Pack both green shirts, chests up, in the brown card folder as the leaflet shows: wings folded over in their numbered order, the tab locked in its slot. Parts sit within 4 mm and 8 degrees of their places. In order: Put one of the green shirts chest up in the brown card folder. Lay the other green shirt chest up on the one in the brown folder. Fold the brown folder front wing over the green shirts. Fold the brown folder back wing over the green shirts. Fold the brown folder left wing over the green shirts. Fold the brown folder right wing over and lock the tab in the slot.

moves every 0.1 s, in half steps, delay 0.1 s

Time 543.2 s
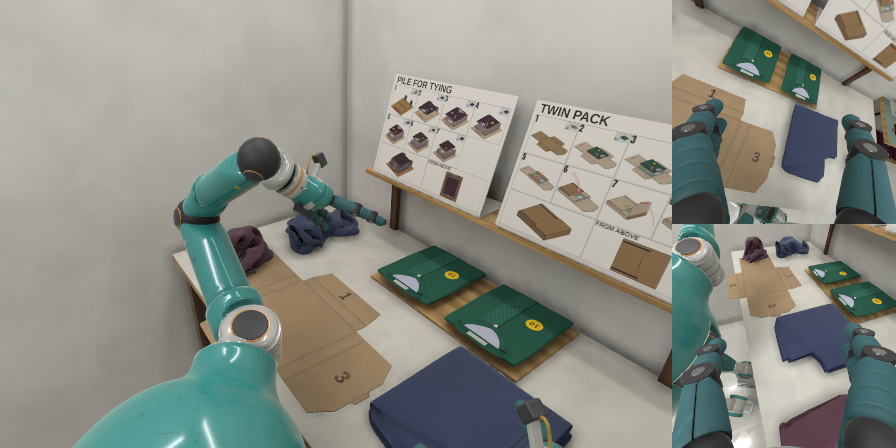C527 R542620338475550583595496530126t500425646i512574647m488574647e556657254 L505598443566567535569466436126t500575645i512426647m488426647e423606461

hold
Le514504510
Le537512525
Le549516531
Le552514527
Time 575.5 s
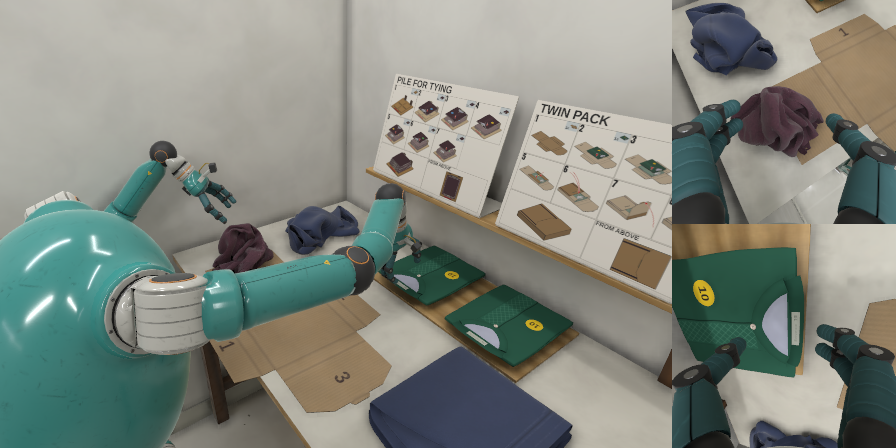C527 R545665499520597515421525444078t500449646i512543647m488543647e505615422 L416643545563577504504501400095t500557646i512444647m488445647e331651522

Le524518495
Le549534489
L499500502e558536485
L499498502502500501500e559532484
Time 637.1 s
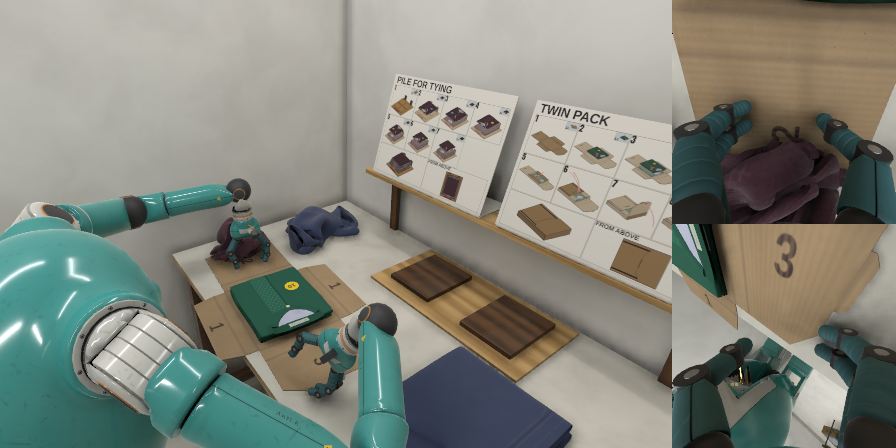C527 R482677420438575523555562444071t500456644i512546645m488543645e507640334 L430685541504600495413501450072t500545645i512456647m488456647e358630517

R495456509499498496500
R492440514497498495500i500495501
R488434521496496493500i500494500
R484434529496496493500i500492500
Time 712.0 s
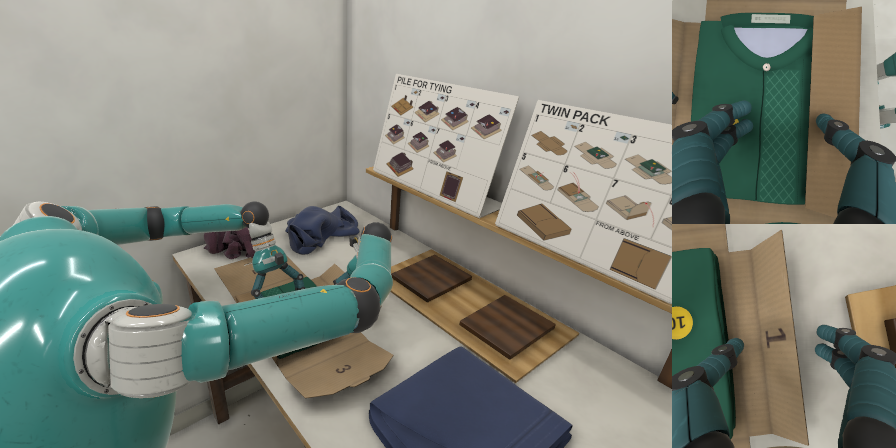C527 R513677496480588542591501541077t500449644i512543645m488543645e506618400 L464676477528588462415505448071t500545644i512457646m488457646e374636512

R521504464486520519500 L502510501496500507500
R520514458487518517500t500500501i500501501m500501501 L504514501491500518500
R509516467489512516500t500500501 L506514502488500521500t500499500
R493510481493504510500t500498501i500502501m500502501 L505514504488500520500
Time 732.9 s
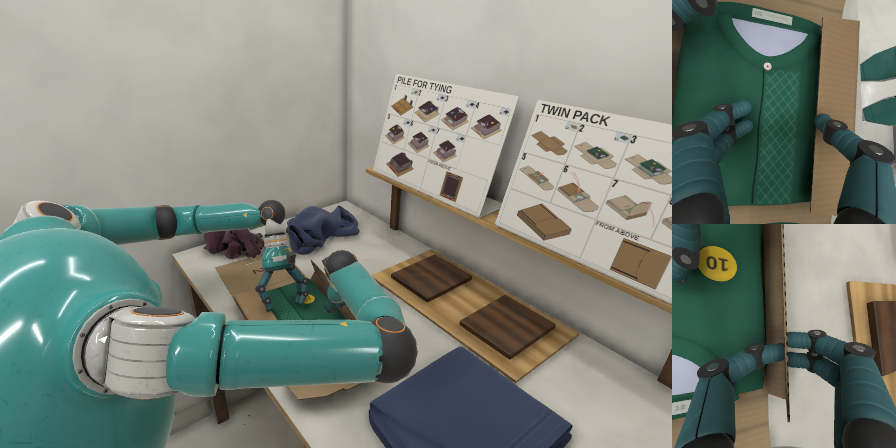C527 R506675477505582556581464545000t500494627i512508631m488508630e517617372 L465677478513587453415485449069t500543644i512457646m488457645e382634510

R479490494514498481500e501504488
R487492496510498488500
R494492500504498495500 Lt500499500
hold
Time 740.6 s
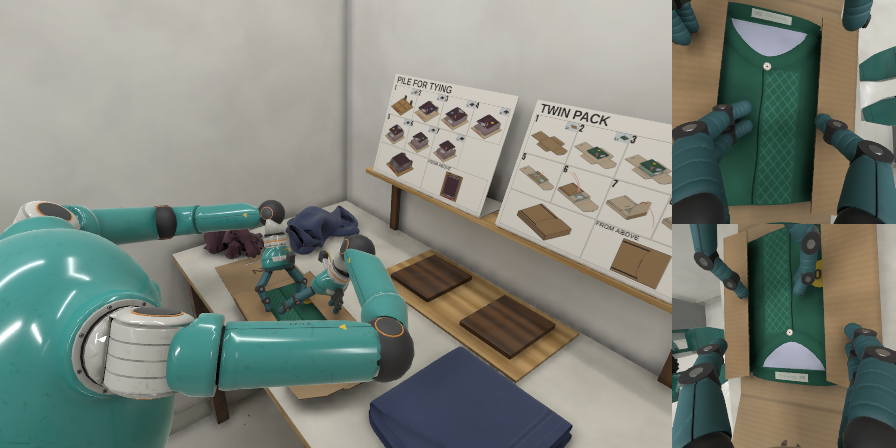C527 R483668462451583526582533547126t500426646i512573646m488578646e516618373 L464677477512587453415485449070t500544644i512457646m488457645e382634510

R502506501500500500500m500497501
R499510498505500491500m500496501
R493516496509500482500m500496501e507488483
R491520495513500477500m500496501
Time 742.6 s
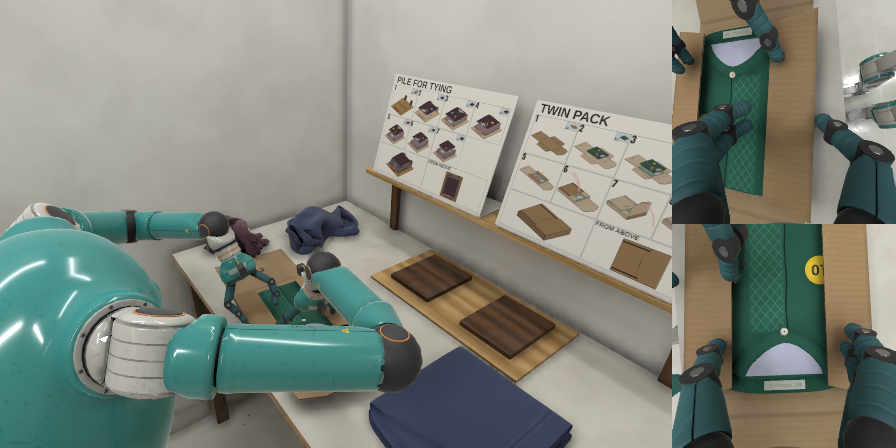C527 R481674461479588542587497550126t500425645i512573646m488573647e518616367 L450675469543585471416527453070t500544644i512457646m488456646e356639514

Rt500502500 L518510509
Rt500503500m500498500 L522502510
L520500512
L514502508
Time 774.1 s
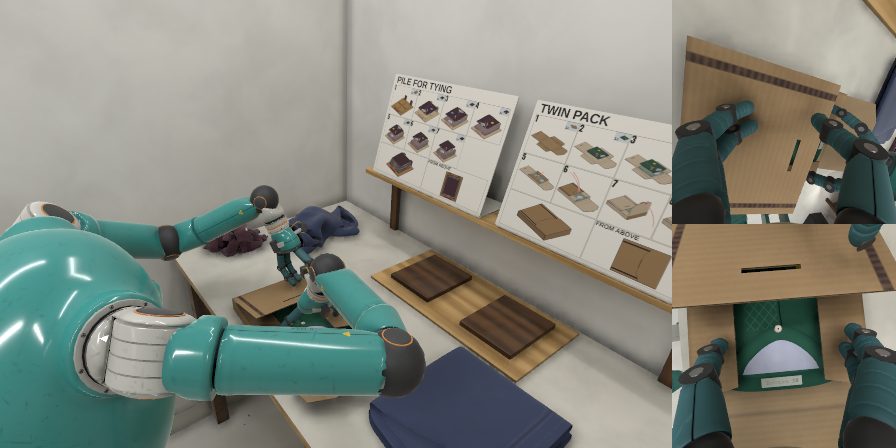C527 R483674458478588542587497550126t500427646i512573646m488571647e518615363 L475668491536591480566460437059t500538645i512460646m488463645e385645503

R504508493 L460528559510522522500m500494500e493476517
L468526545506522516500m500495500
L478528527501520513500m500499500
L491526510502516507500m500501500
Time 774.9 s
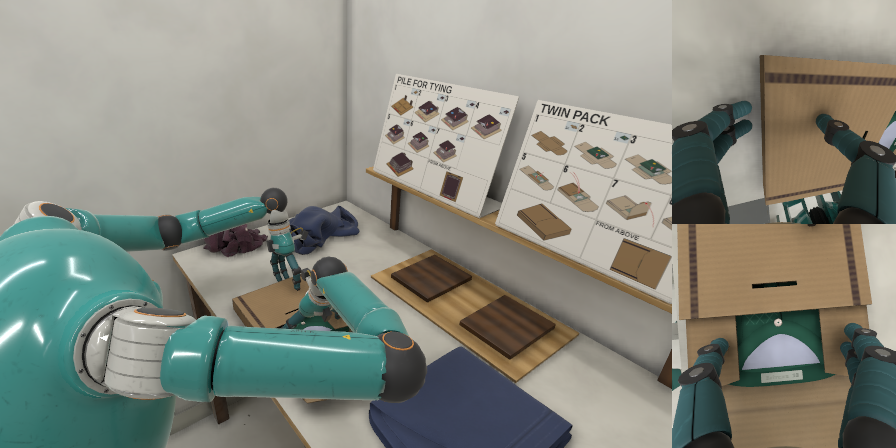C527 R483675456478588542587498550126t500427646i512573646m488573647e518615362 L465679503512598482554478418070t500544644i512457645m488456645e386640506

L503514497486500490500
L499512502490498493500
hold
L500506500500500500500
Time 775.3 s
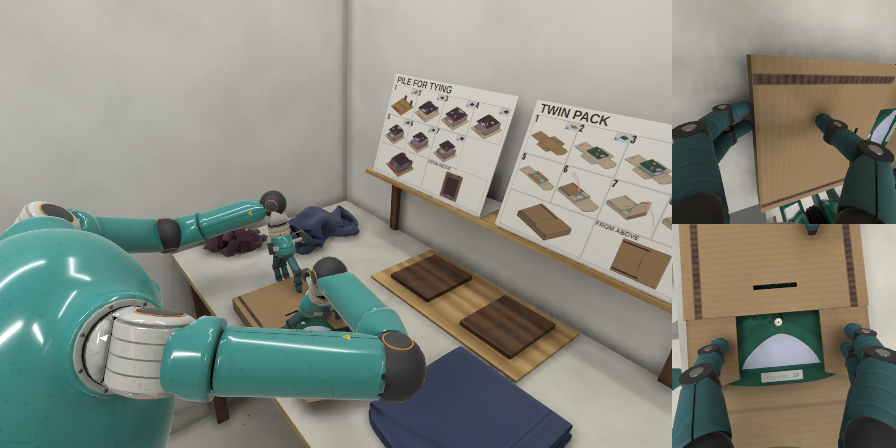C527 R483675456478588542587498550126t500427646i512573646m488573647e518615362 L467680502516596476552471420070t500544645i512457645m488456645e384642505

hold
hold
R500506500 Lt500499499
R499510502m500500499
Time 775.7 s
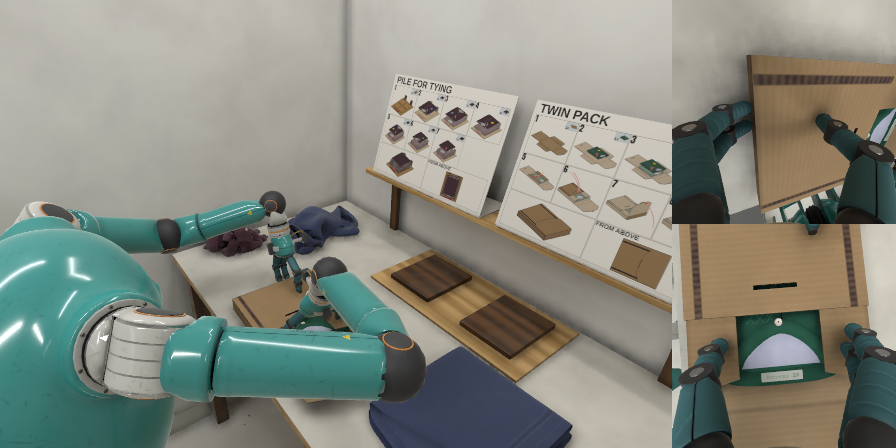C527 R483675456478588542587498550126t500427646i512573646m488573647e518615362 L467681502517595475552470420070t500544645i512457645m488456645e384642505

R499510504 L499506502
R498508506 L497506503t500499500
R493506510 L493506509
R489504516m500499501 L492504514
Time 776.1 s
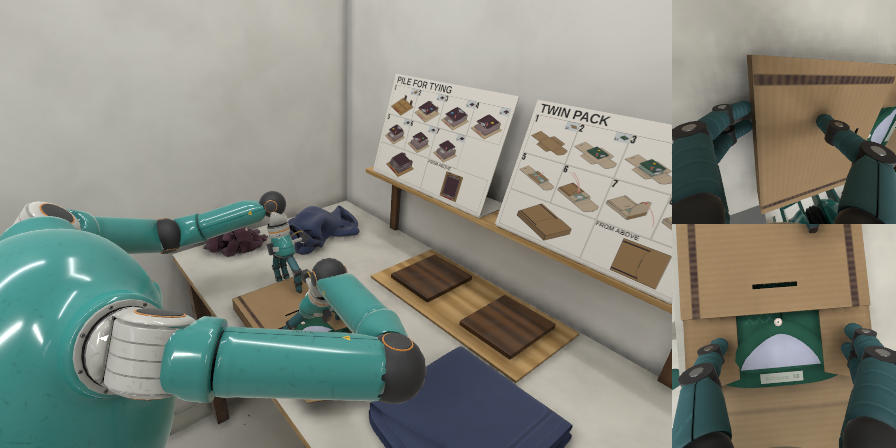C527 R483676457479588542587497550126t500427646i512573646m488574646e518616362 L466681502517595475552470420071t500545644i512457645m488456645e384642505

R488504520 L489504516
R488504520m500497502 L489504516t500496500
R492500514 L492502512t500495501
R493498509m500496502 L495502511
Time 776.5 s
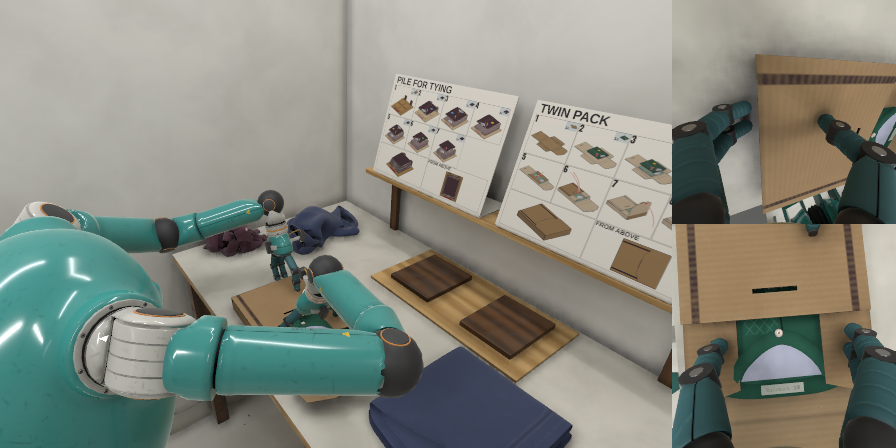C527 R481676460479588542587497550126t500427646i512573646m488575646e518617366 L465681504517595475552470420073t500547644i512457645m488456645e382642506

Rm500496502 L496502507t500494501
R497502503m500496502 Lt500494500
Lt500494500
Rm500496501 Lt500494500
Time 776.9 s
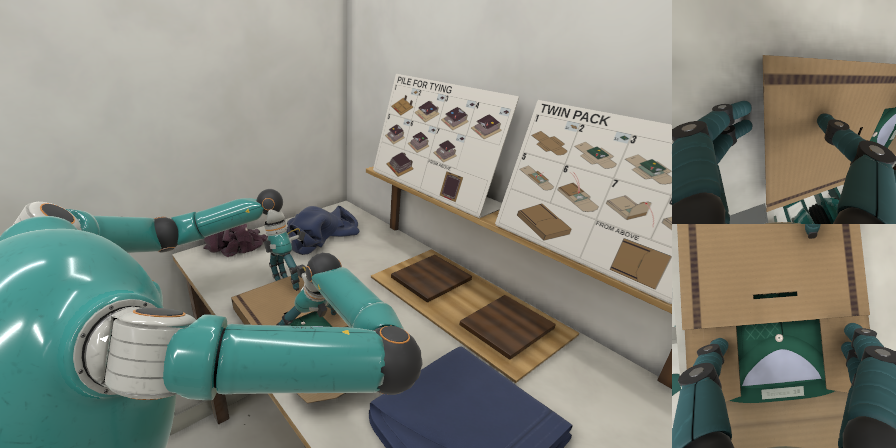C527 R481675461479588542587497550126t500427646i512573646m488574647e518617367 L464681505517595475552470420072t500546645i512457645m488456645e382642507

R500502500 Lt500493500
R504496493m500496501 L499504502
R512488480 L502504499t500493499
R521478469t500500501m500501500 L504504493
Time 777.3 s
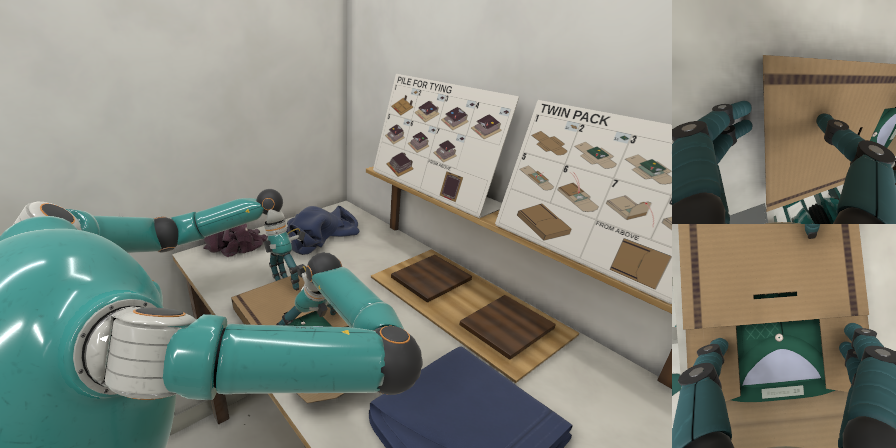C527 R481675460479588542587497550126t500427646i512573646m488571647e518617366 L464681505517595475552469420071t500545645i512457645m488456645e382642507

R529470458t500503499i500495500m500498499 L508504488
R540470441t500510499i500487500m500490499 L510504486
R549476424i500487500 L508506486
R553484417500498500500t500510499i500488500m500490499 L507508490t500502501
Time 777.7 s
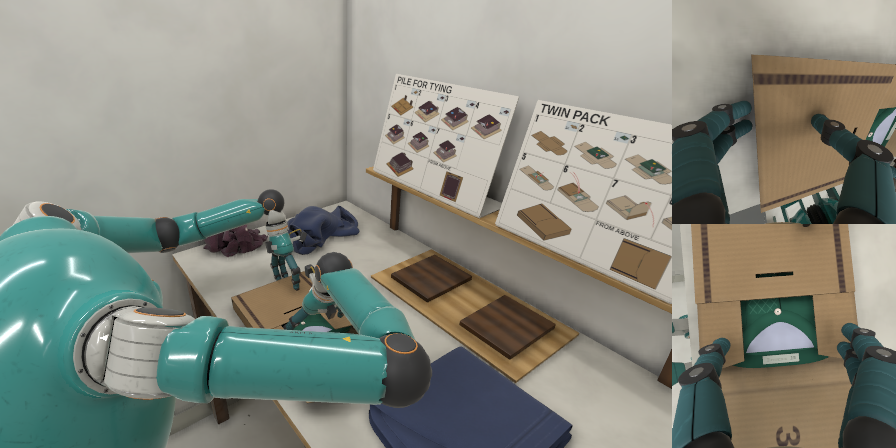C527 R487669450479588542587497550119t500431646i512568647m488567647e519611354 L466680503517595475552469420064t500538643i512457645m488456645e383642506

R551492415499496502500t500507500i500488500m500489500e485456415 L504508493t500503501
R552500413498494501500t500506500i500487500m500488500 Lt500504501
R552506411t500506500i500487500m500488500 Lt500505501
R551510410500496500500t500506500i500495500m500490499 Lt500506501
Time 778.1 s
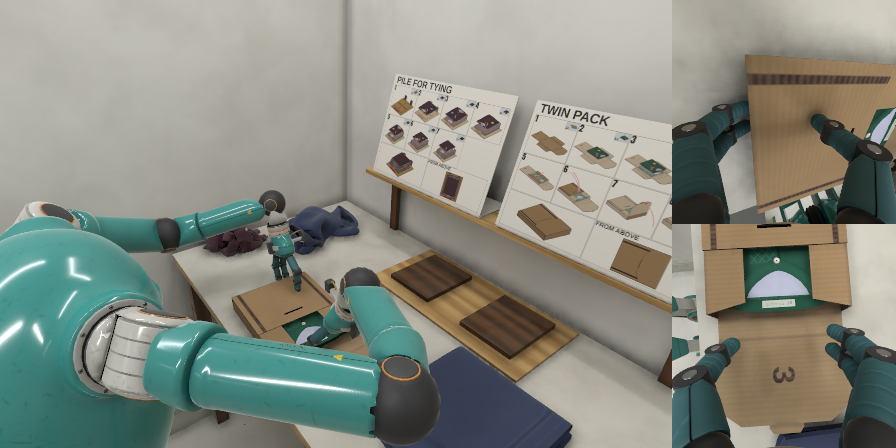C527 R499667431478588542585497552094t500442646i512552646m488553647e516602335 L466680502517595475552469420065t500539643i512457645m488456645e384642506

R546510418500494500500t500507500i500495499m500495500 Lt500506501
R529508450t500508500i500497499m500496499 Lt500505501
Rt500507499i500499500m500498500 Lt500504501
Rt500505500i500493500m500492499
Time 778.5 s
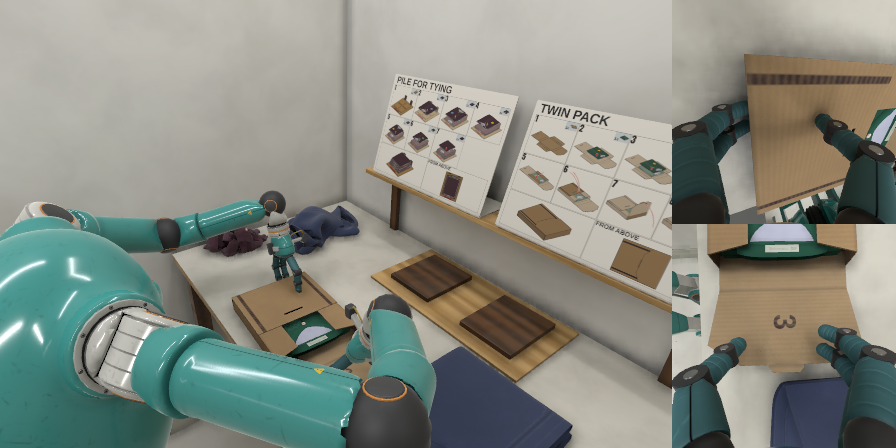C527 R508668415477588541584497555078t500450646i512544646m488545646e510594322 L466681502517595475552470420070t500544644i512457645m488456645e384642506

Rt500501500i500499500m500499499
R496502505t500501500i500498500m500499500 L501502498
R480508534t500512499i500492498m500493499 L495488505
R460514566501500498500t500502499i500502500m500502500 L488470513t500501500e496492505
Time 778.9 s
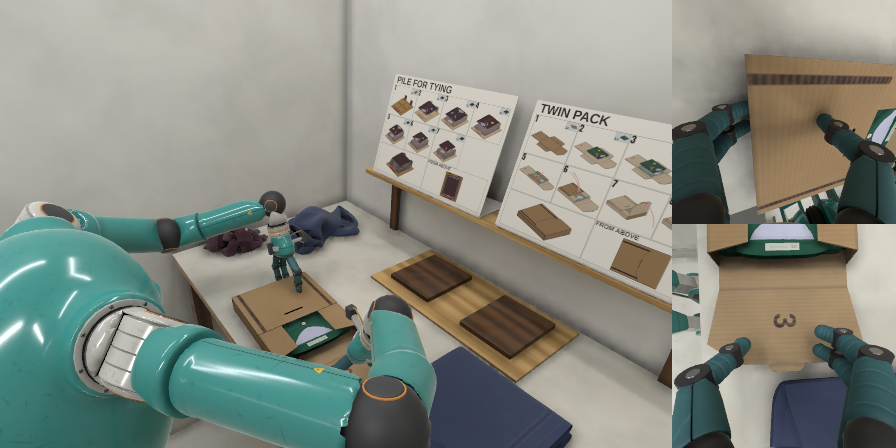C527 R507669415477588541584497555070t500454645i512541646m488541645e510595322 L466681502517595475552470420072t500546645i512457645m488456645e384642506

R452520582503500497500i500503500 L482450520t500499500
R450528579503500497500 L478436519e487464523
R455542568503500497500 L481422509t500498500e486440535
R463550556e513546562 L488412499e487420538
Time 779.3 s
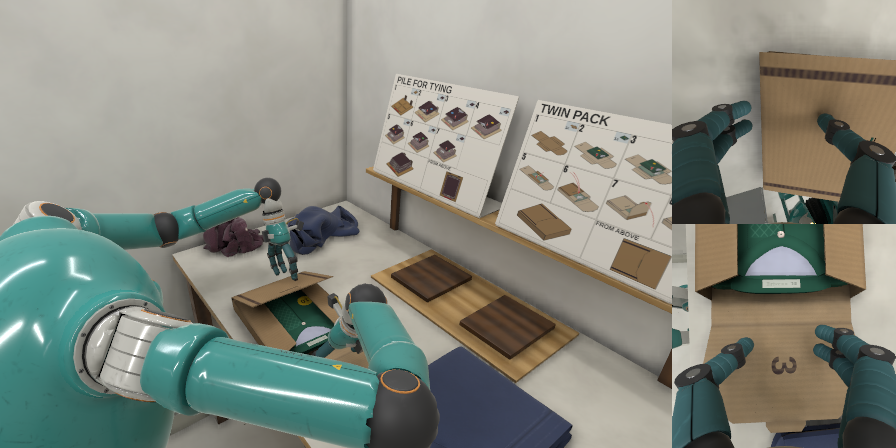C527 R498673431478588542584495555068t500457644i512542646m488542645e516605335 L463670506517595475552470420072t500546645i512457645m488456645e382637509

R479544531 L493408490t500499499e495418532
R493530510 L495406482t500499499e500422523
R498524499 L496412476498502501500e504426516
R501516498 L498422477e505434510
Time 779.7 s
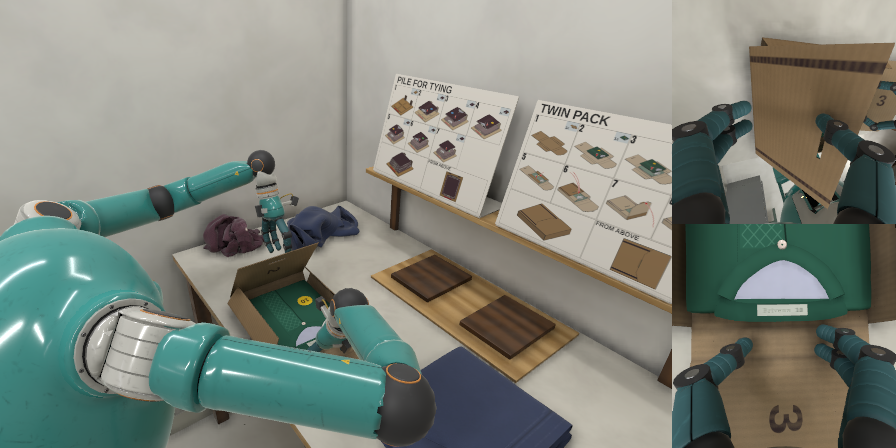C527 R493683439479588542584494554070t500456644i512543646m488542645e517613344 L461650504517596476552470420070t500544644i512457645m488456645e380620516

R501516498 L500456485
hold
R498516501
R496514507
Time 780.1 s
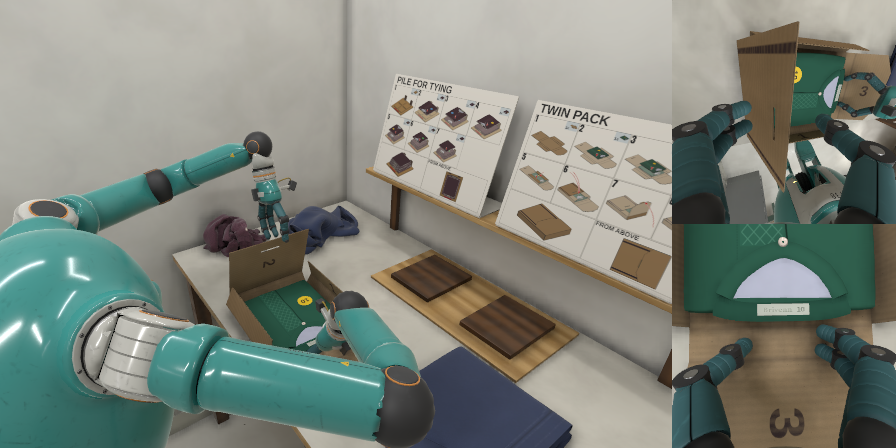C527 R493683439478588543584494554070t500456644i512543646m488543645e517613344 L460639500517595475552470420070t500544644i512457645m488456645e381612517

R492514512
R489514518501500498500m500501501 L501500502
R487514517
R490514514
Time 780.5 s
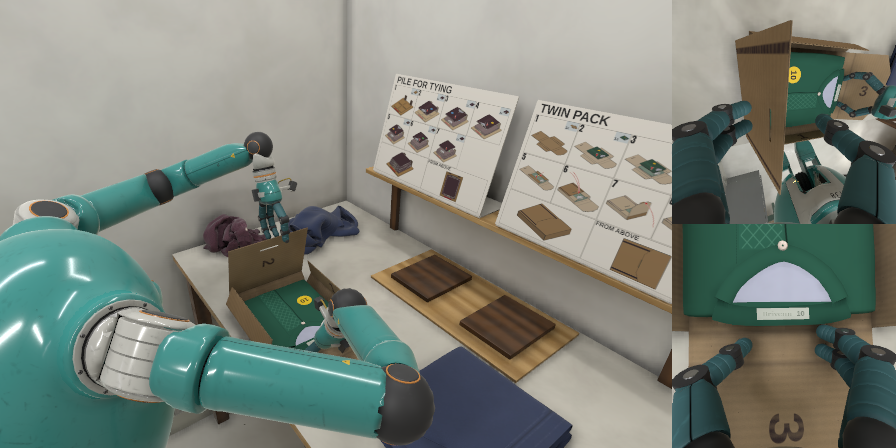C527 R492683441478588542584494555070t500456644i512543646m488543645e518614346 L461640500517595475552470420070t500544644i512457645m488456645e381612517

R493514509
R495514505
hold
Rm500499500
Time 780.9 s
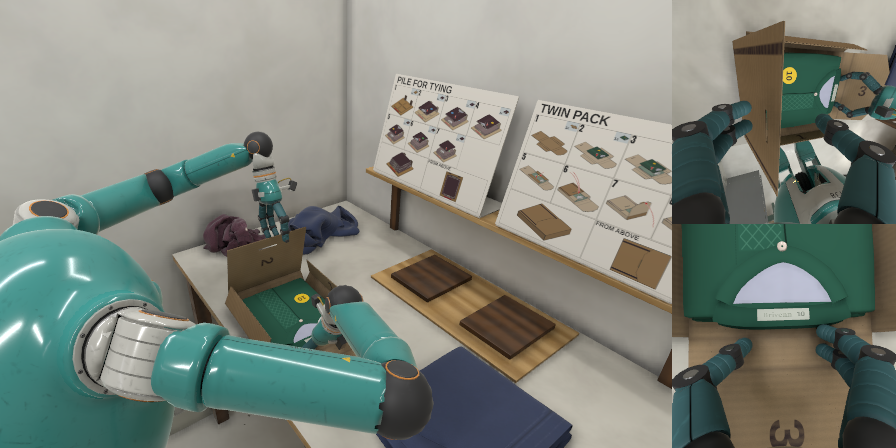C527 R491683443478588542584494555071t500456644i512543646m488544645e518615348 L461640500517595475552470420070t500544644i512457645m488456645e381612517

Rt500500501
hold
R498514501
hold
Rm500498500 L501500502
Ri500500499
Rt500500501
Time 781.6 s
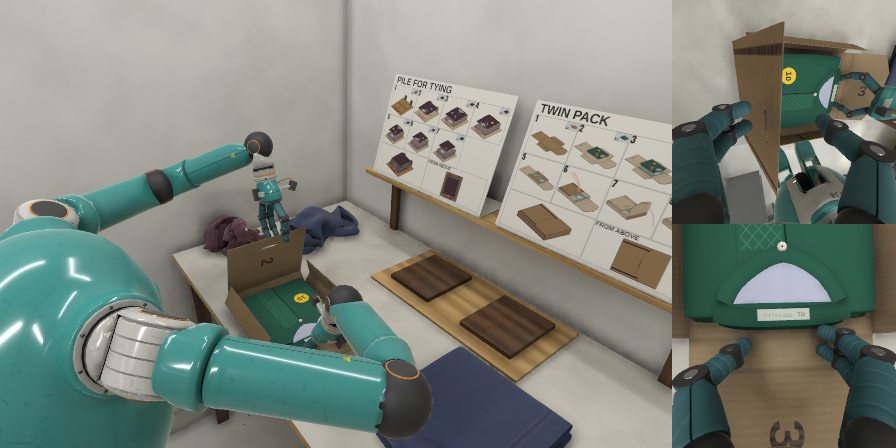C527 R490683444478588542584495555071t500456644i512543645m488544645e518616348 L461639501517595475552470420070t500544644i512457645m488456645e381612517

Rm500498501
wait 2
R498506499i500500501m500498501 L498474499498498499500
R499498498t500496503i500504502m500502502 L498448493495498496500e497468503
R502490492t500486502i500512502m500512502 L499442481493500496500e497466503
R507486490t500477501i500519501m500522501 L501454469493500496500
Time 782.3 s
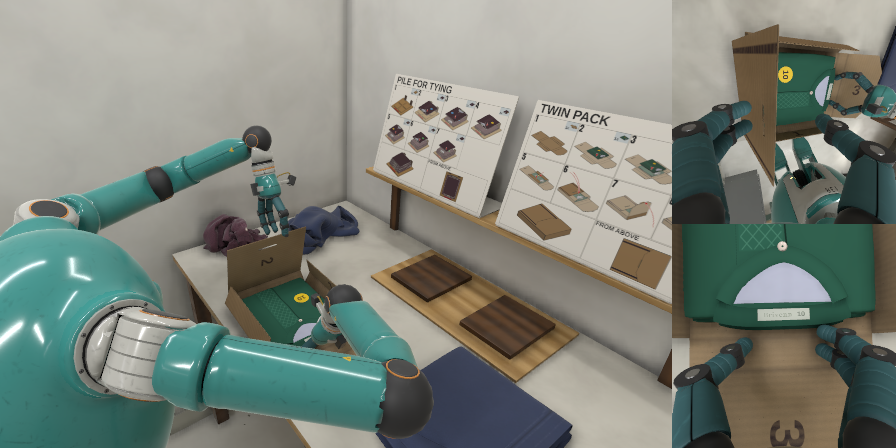C527 R490683443478588542584494555071t500455645i512544645m488544646e518615348 L461634500518595474552468421070t500544644i512457645m488456645e381608517

R511490491499500502500t500474499i500525500m500524500 L504476455493500496500
R512494493t500484499i500518500 L510492451491500495500
R507498496499500502500t500492500i500512500m500511499 L510516457491500495500
R502500499t500496499i500504500 L506530466493500496500
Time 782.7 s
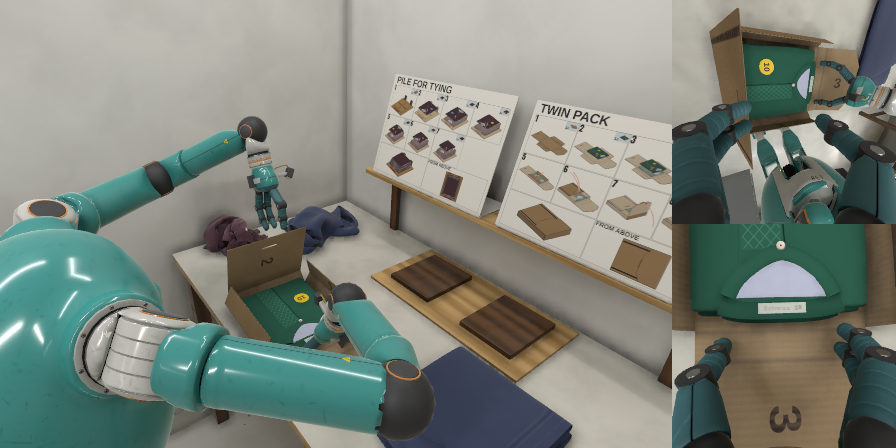C527 R492680441478588542584495555123t500429646i512569647m488568647e518613346 L462627491521592468551462423070t500544644i512457645m488456645e382607517

L500536479493500496500
Rt500499500 L497532489
L497520495
L498508499498500499500
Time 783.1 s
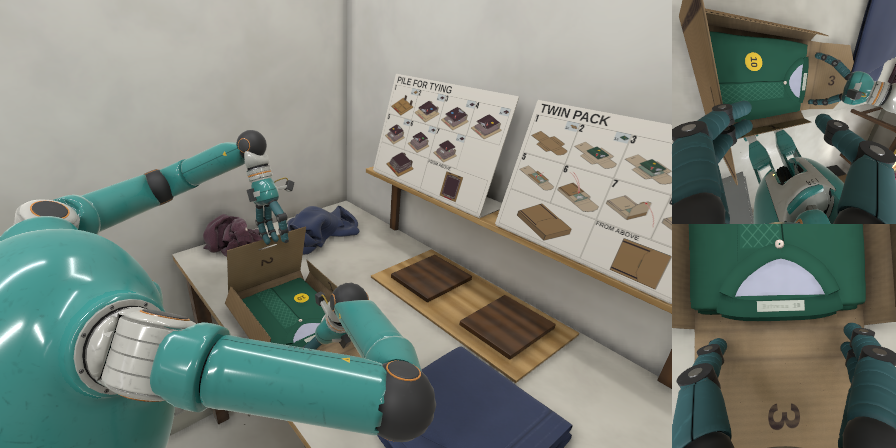C527 R492680441477588542584495555126t500426645i512573647m488573647e518613346 L462633486524590464550457425070t500544644i512457645m488456645e380612517

hold
R500504500
hold
hold
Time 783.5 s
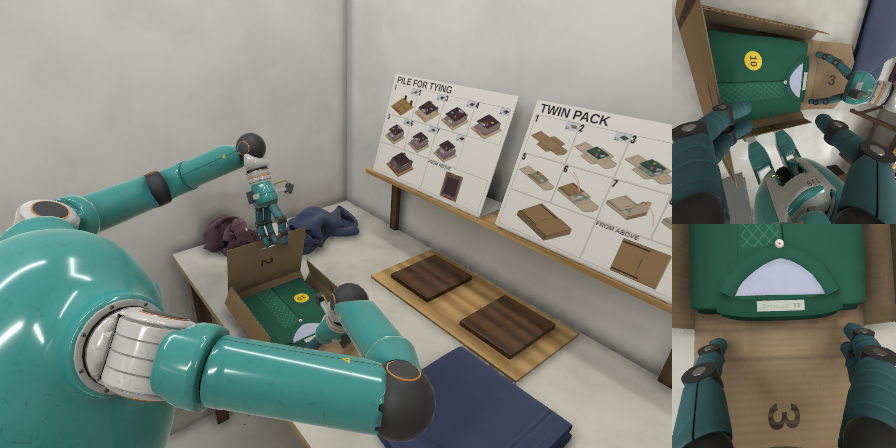C527 R492680441478588542584495555126t500426646i512573647m488573647e518613346 L462635486524590464550456425070t500544644i512457645m488457645e380613517

Lm500501501
R500502500
R500504500
hold
R500504500
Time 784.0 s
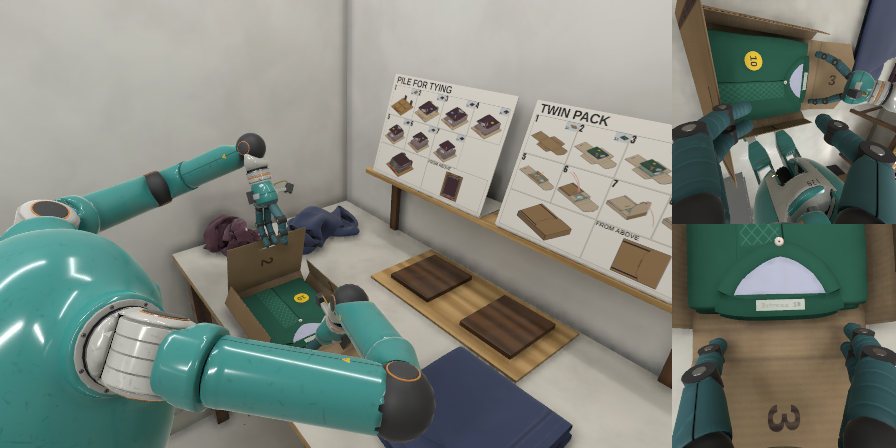C527 R493681441477588542584495555126t500426646i512573647m488573647e518613346 L462635486524590464550456425070t500544644i512457645m488457646e380613517

R500506500 Lm500500499
R500508500
R498510499
R498514499
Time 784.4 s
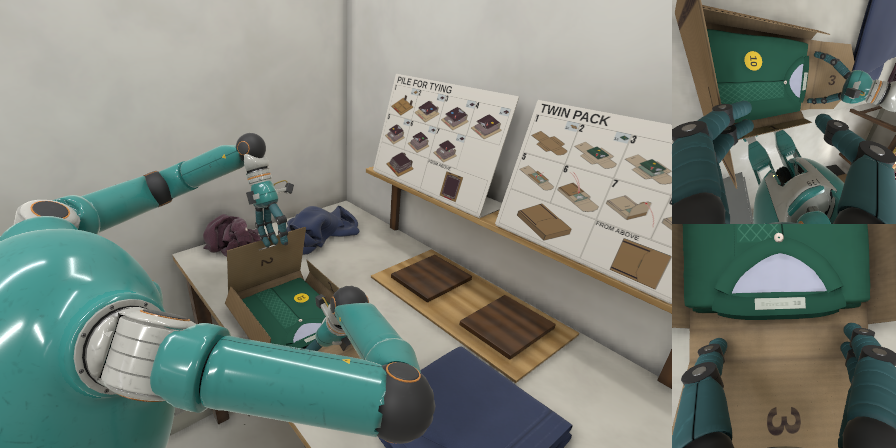C527 R493682441478588542584495555126t500426646i512573647m488573647e518614346 L462635486524590464550456425069t500544644i512457645m488458645e380613517

R500514500
R498514501498498499500t500501500
R495512505
R491512508t500502500
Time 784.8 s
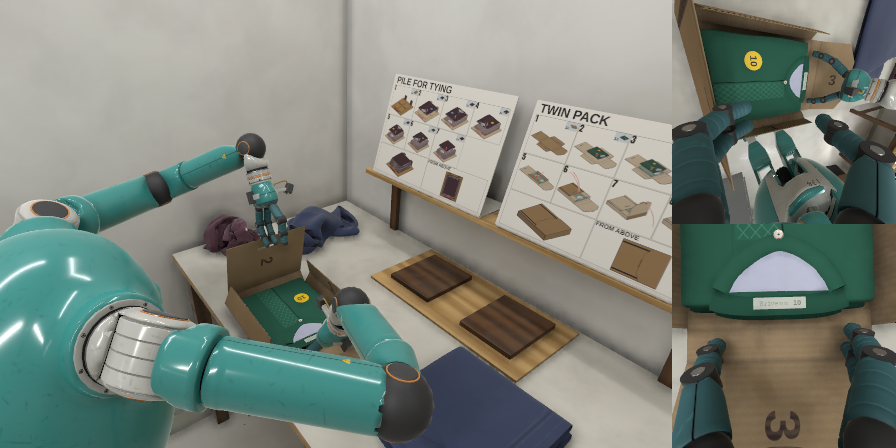C527 R493683442476588541583497555126t500424645i512573647m488574647e518615347 L462635486524590464550456425069t500544644i512457645m488457645e380613517

R488510511m500499500
R488510511t500504501
R491508510t500505502m500497501
R494508507t500507502m500496501
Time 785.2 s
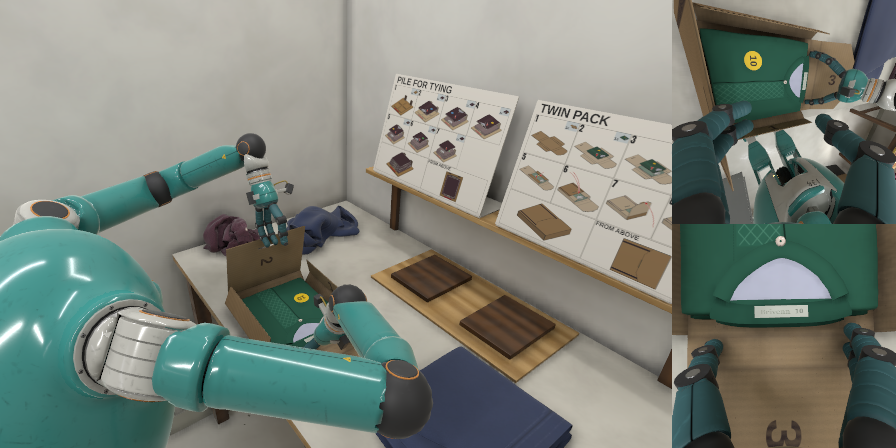C527 R491684444476588540583497556126t500422644i512573647m488576646e518616349 L462635486524590464550456425069t500544644i512457645m488457645e380613517

Rt500507503
Rt500508504m500495502
Rt500509504
Rm500495502 L501502502
Rt500510504 L506508514
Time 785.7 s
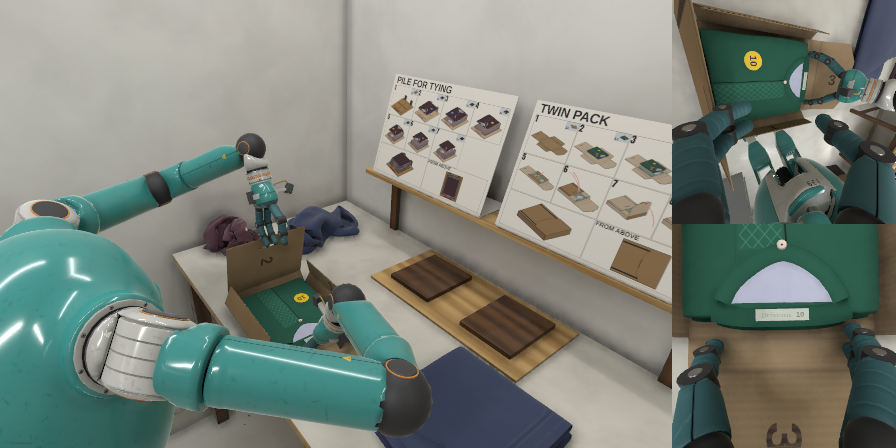C527 R490684444476588540583497556126t500423644i512573647m488575646e518616350 L462635486524590464550456425069t500544644i512457645m488457645e380613517

Rt500511504m500494502 L509516534497500497500
R502506501 L498510564
R502504499t500511504m500494502 L484502591497500497500
R508504494t500511504 L475506601
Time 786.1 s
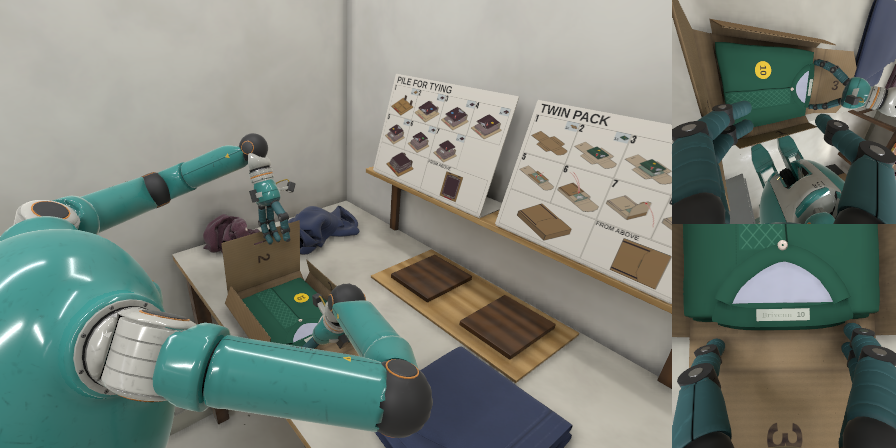C527 R490683444476588540583497556126t500424645i512573647m488573646e518616349 L462637496526589462549454426069t500544644i512457645m488457645e378614518

R512504489 L469518601
R512506487t500509503 L463530593
R510508488m500499501 L457540585
R509512490t500506501m500502500 L458550573
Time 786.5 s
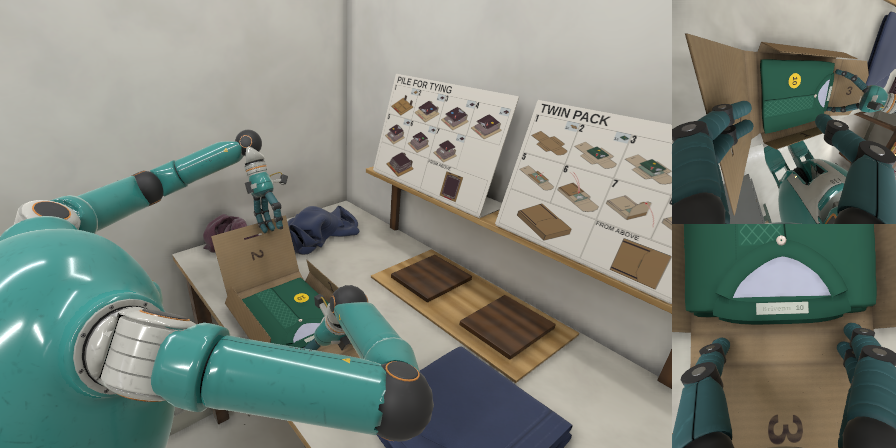C527 R492683442476588541583497555125t500429647i512573647m488569648e518615347 L454642517526588461548453426069t500544644i512457645m488457645e371614519

R509514492501500496500t500505501 L466554555
R508516494t500504501m500503499 L488552511
Rt500503501 L509550469
Rm500502499 L513560441
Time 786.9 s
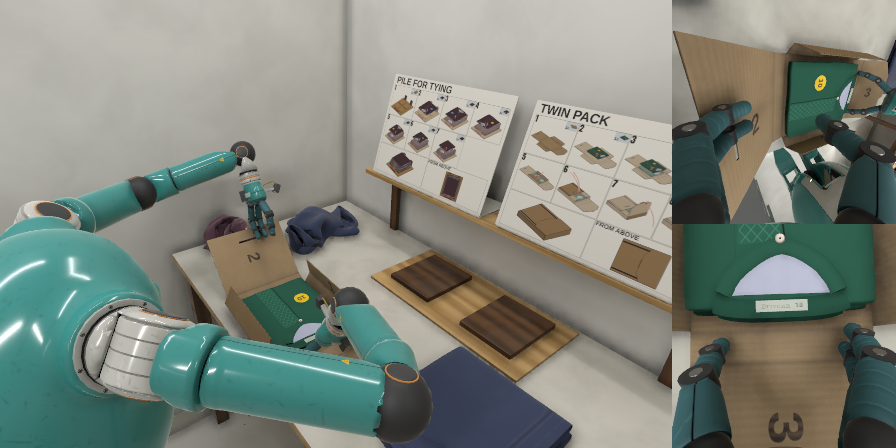C527 R492683442476588542584497554126t500429646i512573647m488571648e518615346 L448652525526588461548453426069t500544644i512457645m488457645e366617520

Rt500503501m500502499 L508570429
Rt500502501 L504570426
L504564426
Rt500502501 L508554436
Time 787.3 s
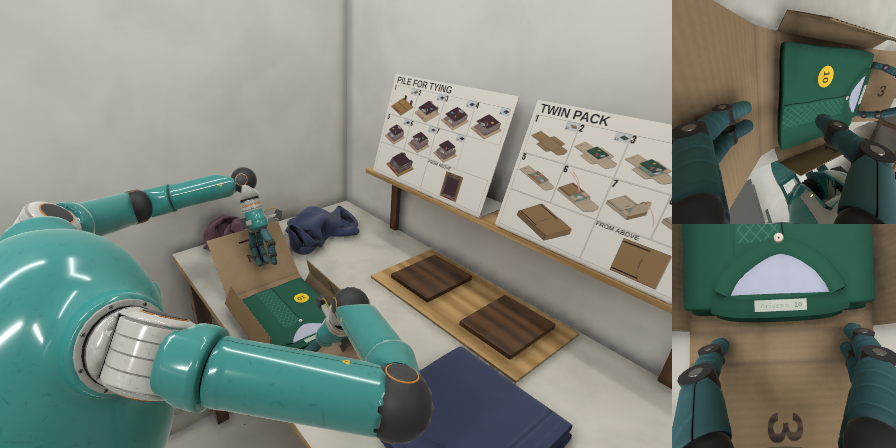C527 R492683442476588542584498554126t500428646i512573647m488573647e518615346 L450668509526589461549454426069t500544644i512457645m488457645e362626518

Rt500502501 L511544447
Rt500501501 L513532462
L512524474
R502514492t500501500 L508514486
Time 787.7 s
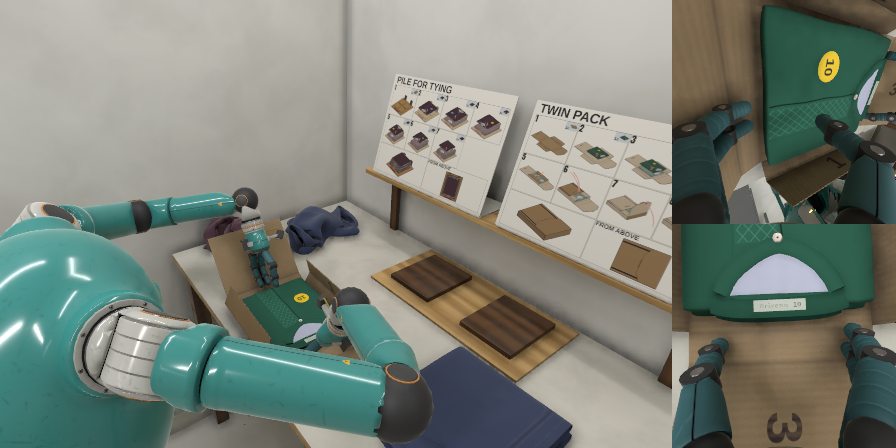C527 R492683442476588542584498554126t500427646i512573647m488573647e518615346 L452676499526589461549453426069t500544644i512457645m488457645e362633516

L506508493
Rt500501500
hold
Rt500501500
Rt500500501
Rt500499500m500499500
R502514494 L501502498
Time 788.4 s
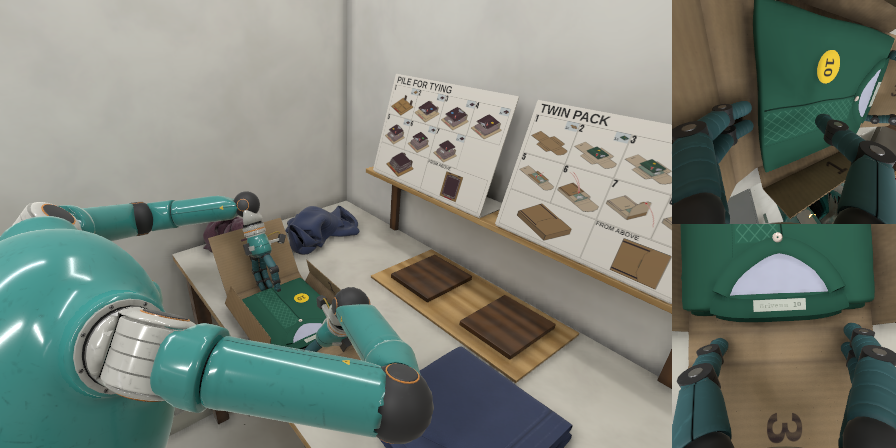C527 R492683442476588542584498554126t500427646i512573647m488574646e518615346 L453678497526588461548453426069t500544644i512457645m488457645e363634515

R499514496 L503506497
L504508495
R497514497 L504506495
L503502497
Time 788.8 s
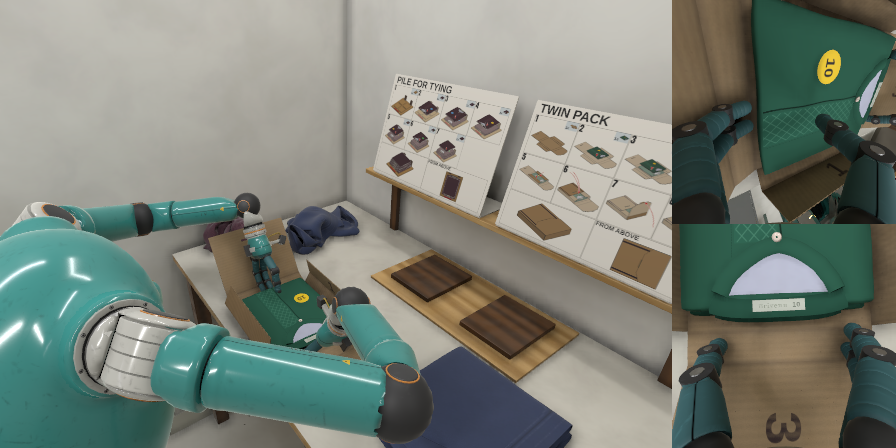C527 R492683442476588542584497554126t500426646i512573647m488573646e518615347 L454679497526588461548453426069t500544644i512457645m488457645e364635515

L503502497
L505502497
Rm500499501 L507500498
L506498500
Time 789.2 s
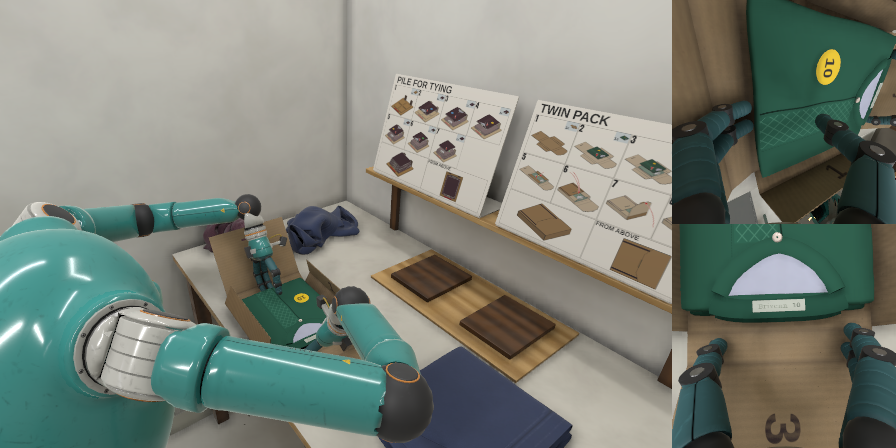C527 R492683442476588541584498555126t500426646i512573647m488573646e518615347 L454680496526588461548453426069t500544644i512457645m488457645e364635515

L506500500
L504500499
hold
hold
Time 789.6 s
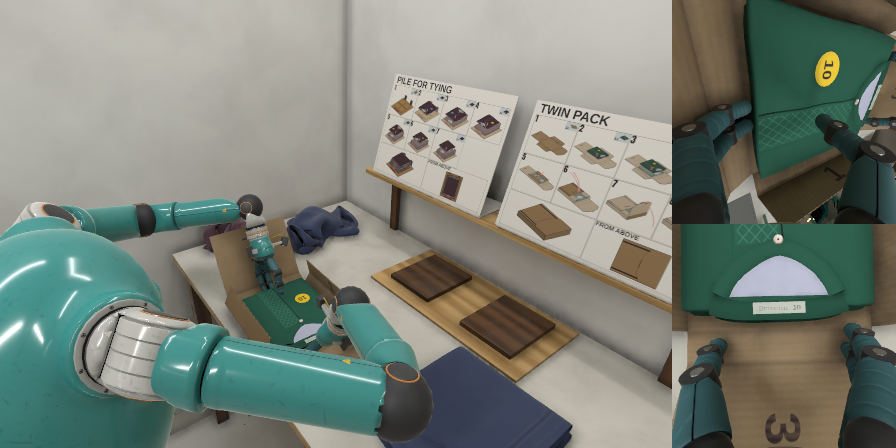C527 R492683442476588541584497555126t500426646i512573647m488573647e518615347 L456680496526589461549453426070t500544644i512457645m488457645e365635515

Lm500500501
R499514496
hold
L502500499
L505500497
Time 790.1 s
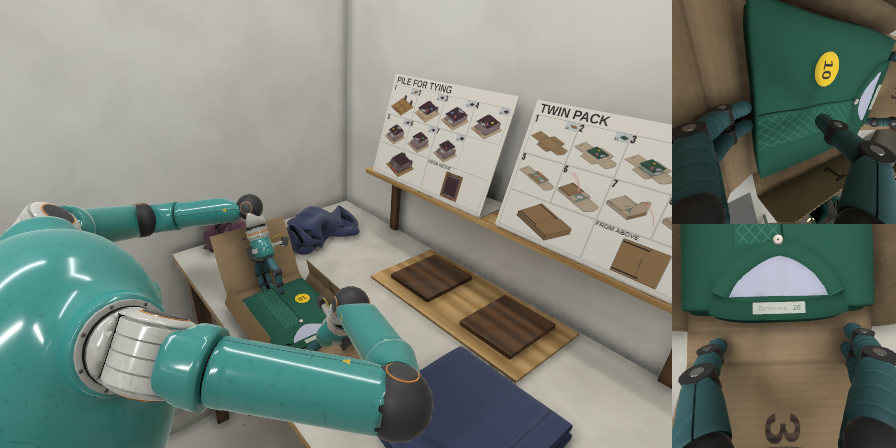C527 R492683442476588541584497555126t500426646i512573647m488573647e518615347 L456679496526588461548453426070t500544644i512457645m488457646e365635515

Rt500500499 L507502498m500500499
L507502498m500501499
L507500498
hold
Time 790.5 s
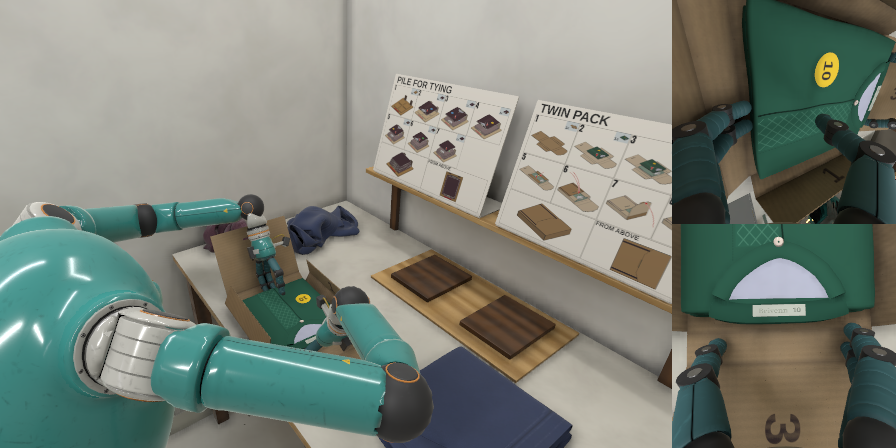C527 R492683442476588541584497555126t500426645i512573647m488573647e518616347 L456680495526589461549453426070t500544644i512457645m488456645e366635515

Rt500501501m500498500
hold
Li500501500
Rt500501501
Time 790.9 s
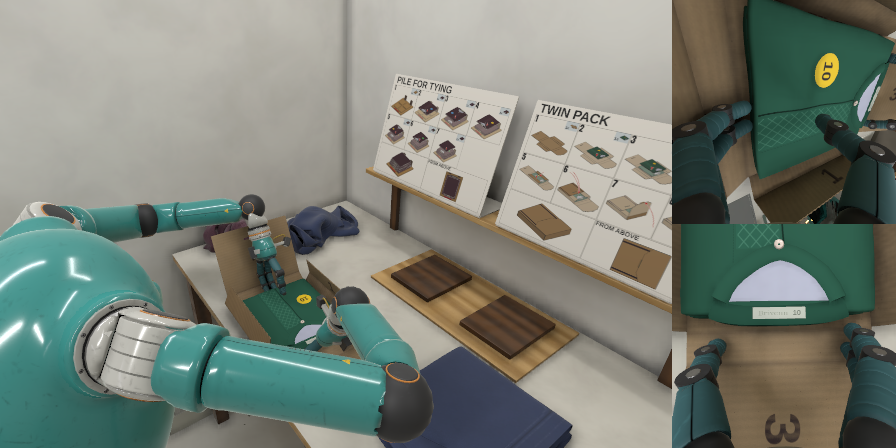C527 R492683442476588541584497555126t500425645i512573647m488573646e518616347 L457679495526589461549453426070t500544644i512457645m488456645e367635515

hold
Rt500501501 Lm500502500
hold
Lm500502501
Rm500499501
hold
Rt500502501
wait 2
L499496502
Rm500498501 L497486503
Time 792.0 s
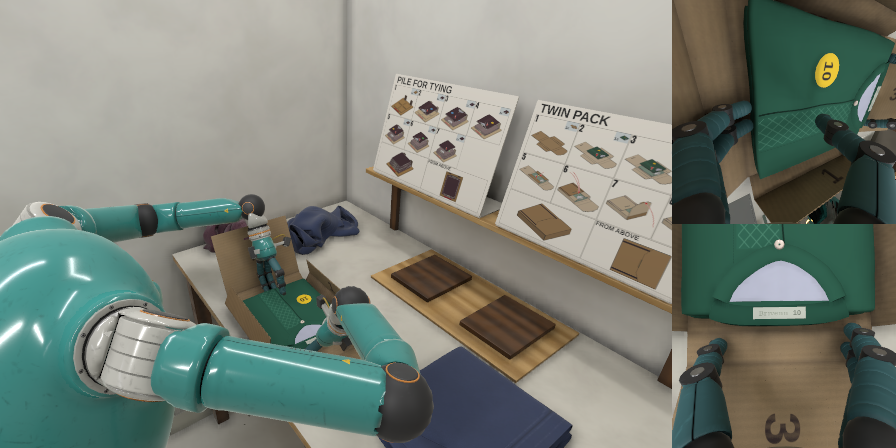C527 R492683442476588541584497555126t500426646i512573647m488573647e518615347 L457679495526589461549454426070t500544644i512457645m488457646e367635515

L497464503m500501499
L500446500m500500499
Rt500501500 L508432488503500503500
L512430474507506504500m500499500
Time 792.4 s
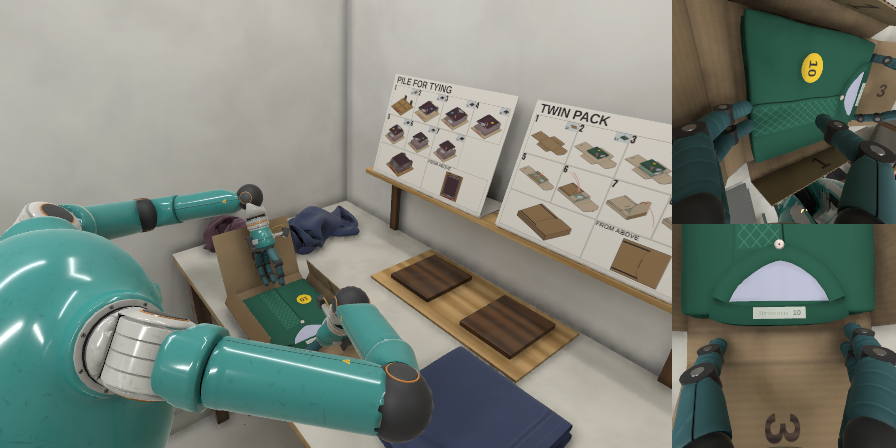C527 R492683442476588541584497555126t500426646i512573647m488573647e518615347 L457672496526588461548453426069t500544644i512457645m488458645e367632516

L511446462521532493500
L506468452532562482500
L496480449535574479500
L487486451537576479500
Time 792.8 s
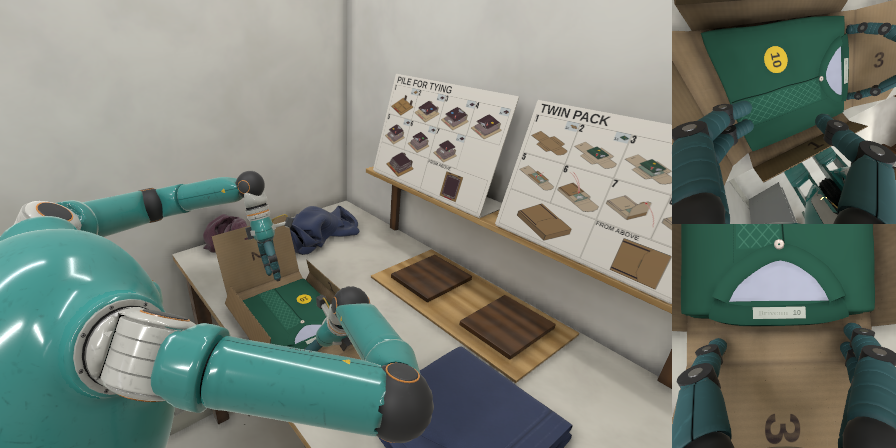C527 R492683442476588541584497555126t500426645i512573647m488573647e518615347 L458660486523593471519467408069t500544644i512457645m488458645e373625517

Rt500502501 L479492450537576479500
L474494451536576477500
Rm500498500 L468498453536576477500
L461500454537576479500
